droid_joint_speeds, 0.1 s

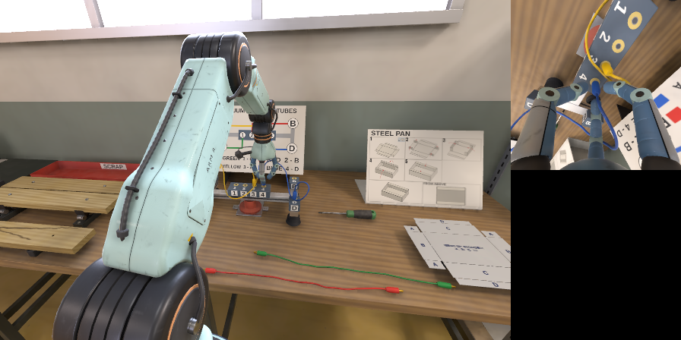R joints 7 41 77 1 55 -7, 604 -70 144, 5 0 -100, 100 0 5, 27, tips 0 -21 147, 18 12 147, -18 11 147. Torso joints 316. Base. Camera -146 -159 578, 87 14 -47, 14 -99 -3

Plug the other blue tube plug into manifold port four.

[0.00, -0.02, 0.07, 0.00, -0.05, 0.00, 0.81, 0.000, 0.000, 0.000, 0.000, 0.000, 0.000, 0.000, 0.000, 0.000, 0.000, 0.000, 0.000, 0.00]
